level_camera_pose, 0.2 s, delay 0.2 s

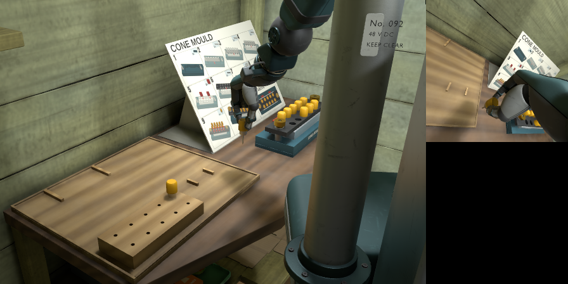R 70 366 850, 0 100 0, -48 0 88, 8, tips 15 30 124, 16 62 125, 7 45 63. Base. Camera 515, 0 44 90, 100 -1 0
R518591463500600500452500588008t500500500i500500500m500500500 B500500500

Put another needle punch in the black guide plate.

R534590483501600501469500595000t501512497i502488496
